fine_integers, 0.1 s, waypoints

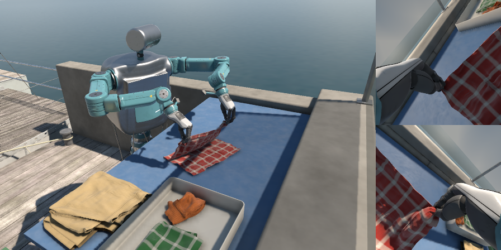R 620 -119 146, 5 1 -100, 99 11 5, 0, tips 13 44 123, 22 48 125, 4 45 124. L 624 157 146, 4 0 -100, -99 12 -4, 0, tips 14 -47 123, 21 -50 126, 4 -46 125. Base. Camera 1420 -773 752, -68 57 -46, 65 76 -3
61968,-11873,14591,20770,23163,579,0,1348,4359,12335,2174,4839,12506,413,4468,12387,62443,15667,14603,-20693,23252,-483,0,1389,-4721,12301,2138,-5003,12558,411,-4582,12521,0,0,0

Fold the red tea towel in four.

63251,-11996,13177,20846,23251,238,0,2042,7557,10550,1766,2357,11141,520,3644,11833,63659,15614,13210,-20796,23366,-293,0,2021,-7886,10383,1853,-2524,11264,583,-3432,11785,-8,41,-1
